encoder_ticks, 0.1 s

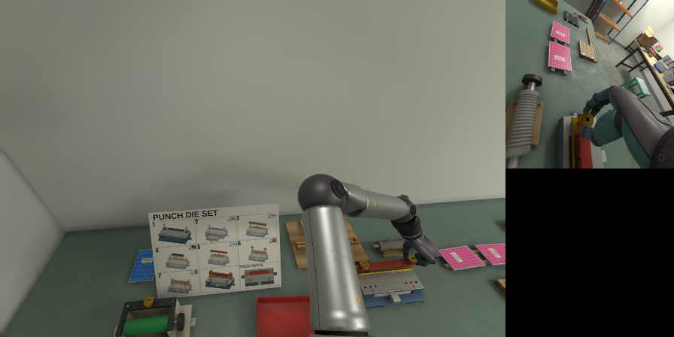R joints 7 70 -56 80 22 42 71, 433 -442 108, 1 1 -100, -50 -86 -1, 21, tips 17 28 124, 24 64 125, 6 63 125, -10 43 56, -22 42 51. Torso joints 766. Base. Camera 30 145 846, 79 -8 -61, -10 -100 0
2128,2847,1415,2962,2301,2526,2860,21,17,28,124,24,64,125,6,63,125,-10,43,56,-22,42,51,766,0,0,2048

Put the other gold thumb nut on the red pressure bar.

2155,2924,1361,2815,2334,2782,3092,6,17,35,122,24,60,124,6,59,124,-10,43,56,-21,41,51,767,0,0,2048
